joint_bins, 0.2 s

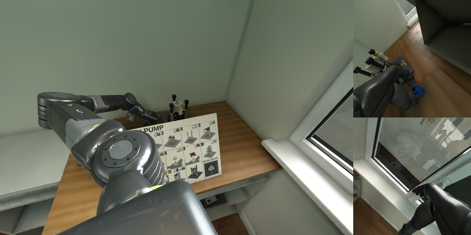R joints 107 49 -65 108 -100 103 -125, 440 -210 1309, 0 0 -100, 100 0 0, 96, tips 15 -12 123, 21 106 124, 4 106 125, -13 107 122, -28 104 102. L joints 97 122 -123 80 134 -48 -82, 140 657 897, 0 0 -100, -96 28 0, 30, tips 15 -24 124, 24 -69 125, 6 -70 126, -10 -41 66, -21 -39 60. Torso joints 383. Base. Head 65 41. Camera 25 79 1484, 32 69 -65, 91 -42 0

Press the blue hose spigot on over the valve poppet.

128 128 128 128 128 128 128 255 128 128 128 128 128 128 128 128 128 128 128 128 128 128 128 130 128 124 127 129 129 126 80 128 128 128 128 128 128 128 128 128 128 128 128 128 128 128 128 128 128 128 128 128
